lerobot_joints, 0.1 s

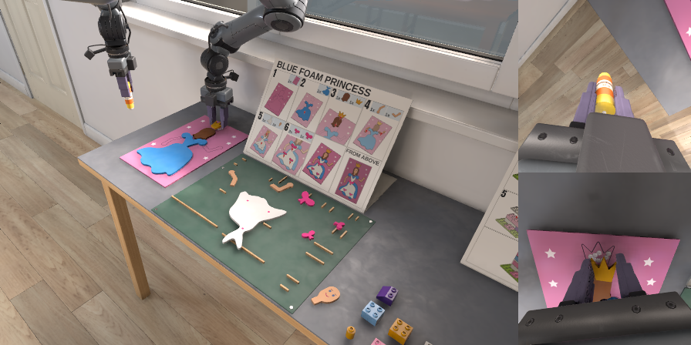R joints 48 18 -94 74 -60 -33 -35, 378 -73 745, 0 0 -100, -9 -100 0, 34. L joints 61 49 -107 110 -58 -31 75, 323 233 829, 1 0 -100, -94 -34 -1, 26. Torso joints 534. Base. Camera -641 -606 1391, 75 28 -60, 36 -93 0
{"right_j1.pos": 48.2, "right_j2.pos": 17.7, "right_j3.pos": -93.9, "right_j4.pos": 74.4, "right_j5.pos": -60.4, "right_j6.pos": -32.9, "right_j7.pos": -35.4, "right_grip.pos": 36, "left_j1.pos": 61.3, "left_j2.pos": 48.5, "left_j3.pos": -106.6, "left_j4.pos": 109.6, "left_j5.pos": -57.9, "left_j6.pos": -30.7, "left_j7.pos": 75.0, "left_grip.pos": 28, "t1.pos": 533.6, "forward.pos": 0.0, "left.pos": 0.0, "turn_left.pos": 0.0}

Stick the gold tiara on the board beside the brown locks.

{"right_j1.pos": 49.0, "right_j2.pos": 16.0, "right_j3.pos": -93.5, "right_j4.pos": 71.1, "right_j5.pos": -60.4, "right_j6.pos": -31.6, "right_j7.pos": -36.8, "right_grip.pos": 35, "left_j1.pos": 61.3, "left_j2.pos": 48.6, "left_j3.pos": -106.6, "left_j4.pos": 109.6, "left_j5.pos": -57.9, "left_j6.pos": -30.6, "left_j7.pos": 75.0, "left_grip.pos": 16, "t1.pos": 533.6, "forward.pos": 0.0, "left.pos": 0.0, "turn_left.pos": 0.0}
